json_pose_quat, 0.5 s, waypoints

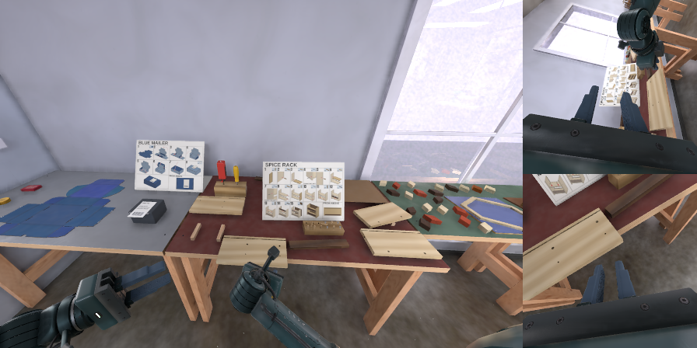R 445 -110 872, 58 -40 -71, -58 -82 0, 19. L 382 158 1048, 35 -94 1, 0 -1 -100, 36. Base. Head -11 29. Camera 115 -16 1431, 86 -17 -49, -19 -98 0
{"right": {"position": [0.445, -0.110, 0.872], "rotation": [0.114, 0.881, -0.281, 0.363], "gripper": 0.019}, "left": {"position": [0.382, 0.158, 1.048], "rotation": [0.124, -0.125, 0.694, -0.698], "gripper": 0.036}, "base": [0.000, 0.000, 0.000], "head": [-0.190, 0.513]}

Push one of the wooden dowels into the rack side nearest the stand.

{"right": {"position": [0.447, -0.110, 0.871], "rotation": [0.114, 0.882, -0.282, 0.361]}, "left": {"position": [0.384, 0.157, 1.048], "rotation": [0.123, -0.126, 0.694, -0.698]}, "base": [0.098, -0.024, -0.153]}
